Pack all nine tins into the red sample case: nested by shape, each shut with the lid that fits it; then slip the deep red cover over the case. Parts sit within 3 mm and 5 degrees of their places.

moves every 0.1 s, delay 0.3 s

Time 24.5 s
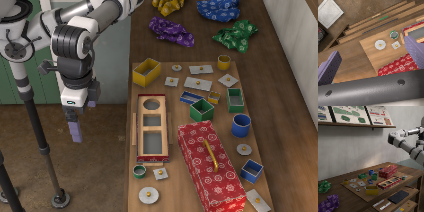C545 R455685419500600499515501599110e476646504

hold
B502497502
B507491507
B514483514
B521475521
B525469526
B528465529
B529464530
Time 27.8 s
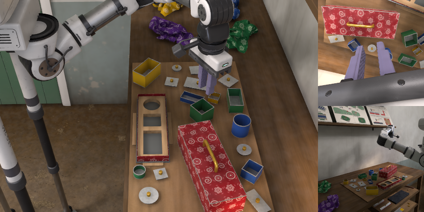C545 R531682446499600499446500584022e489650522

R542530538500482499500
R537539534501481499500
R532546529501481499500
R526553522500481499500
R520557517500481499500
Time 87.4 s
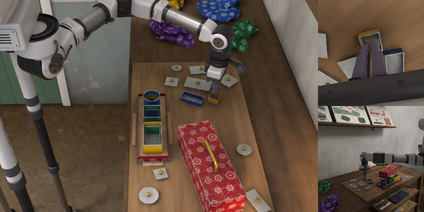C545 R551752521500600500461500408006e468680555

R500505500
hold
hold
hold
hold
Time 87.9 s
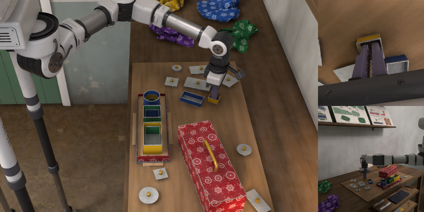C545 R551759521500600500461500408006e469684555

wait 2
R499486500500498500500
R497471498500497500500
R486460493500494500500
R474457486500491500500
R463464480500491500500
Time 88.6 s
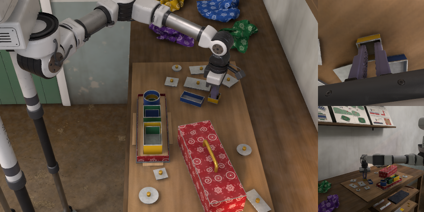C545 R551758521500600500462500408014e468683555

R454476475500491500500
R449487472500490501500
R447494471499490501500
R446499470499490501500
R446501471500490501500e481495507
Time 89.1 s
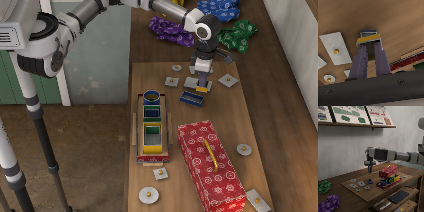C545 R536737513501600500476500403014e458670560

R450503473500491501500e485499506
R456505476499492500500
R464508480499493500500
R473511485499495501500
R485512492500497501500
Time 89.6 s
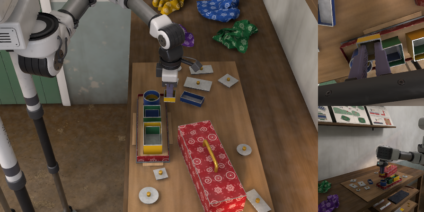C545 R507736498501600500494500400014e447666564

R494511496
R498507498
hold
hold
hold
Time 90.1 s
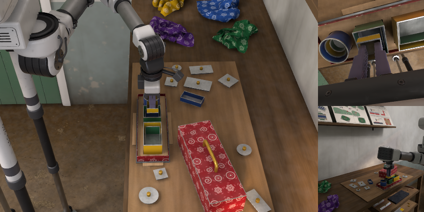C545 R495741491501600500503500400014e446667565

R500509500
R500519500
R500525500
R500525500
R500520500
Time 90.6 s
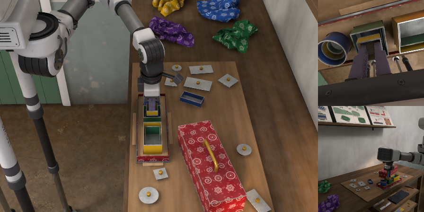C545 R495745491501600500502500400014e446668565

R500514500
R500508500
R500504500
hold
hold
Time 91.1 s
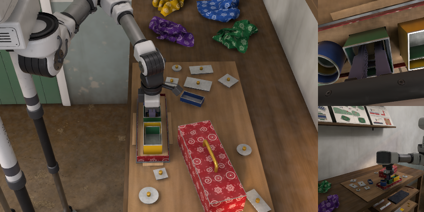C545 R495756491501600500502500400014e448674565

R500500500500500500493
R500500500500500500493
R500500500500500500493
hold
R500500500500500500505
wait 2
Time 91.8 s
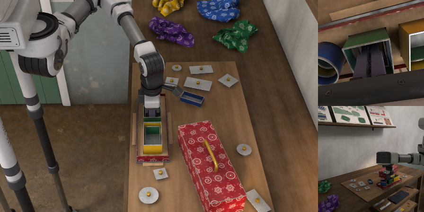C545 R495756491501600500502500400004e448675565

hold
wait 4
R500486500
R500470500500499500500
R500456500500495500500
R502448501500491500500
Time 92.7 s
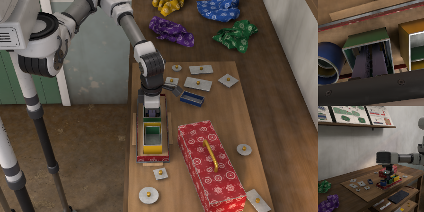C545 R495756491501600500502500400007e448675565

R506449504500486500500
R511457509500482501540
R520475516500481501500e496491499
R529492523500480500500
R539500531500478500500
